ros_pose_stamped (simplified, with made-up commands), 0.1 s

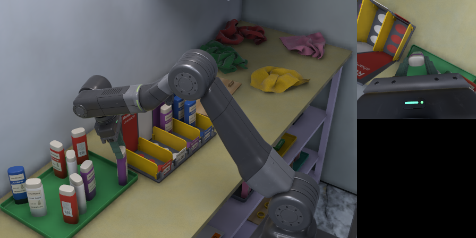R 627 32 133, -23 -13 -97, -51 86 0, 42. Base. Camera -276 1054 1212, 45 -68 -58, -83 -56 0
pose: {position: {x: 0.6266, y: 0.0321, z: 0.1331}, orientation: {x: 0.260, y: -0.957, z: 0.035, w: 0.127}}
gripper: {position: 0.0424}
base: {forward: 0.0000, left: 0.0000, turn_left: 0.000}

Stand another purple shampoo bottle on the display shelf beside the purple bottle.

pose: {position: {x: 0.6269, y: 0.0319, z: 0.1473}, orientation: {x: 0.264, y: -0.956, z: 0.035, w: 0.126}}
gripper: {position: 0.0391}
